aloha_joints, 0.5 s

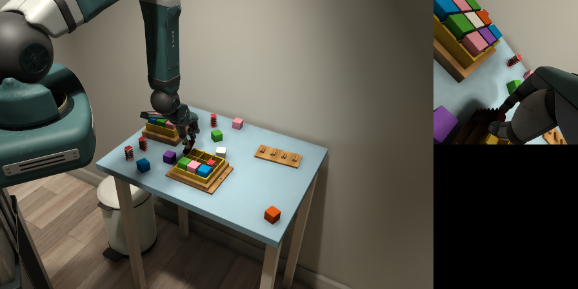R joints -31 65 117 -40 -11, 451 247 64, 8 -9 -99, 76 64 0, 7, tips 16 31 124, 15 62 126, 6 44 68. Torso joints 816. Base. Camera 103 -634 743, 36 72 -59, 90 -44 2
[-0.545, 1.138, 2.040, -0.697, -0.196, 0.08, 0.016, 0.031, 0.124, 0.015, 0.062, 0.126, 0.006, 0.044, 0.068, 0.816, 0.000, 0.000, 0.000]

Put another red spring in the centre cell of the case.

[-0.495, 0.990, 2.178, -0.680, -0.228, 0.00, 0.015, 0.035, 0.123, 0.016, 0.058, 0.125, 0.006, 0.044, 0.068, 0.816, 0.000, 0.000, 0.000]
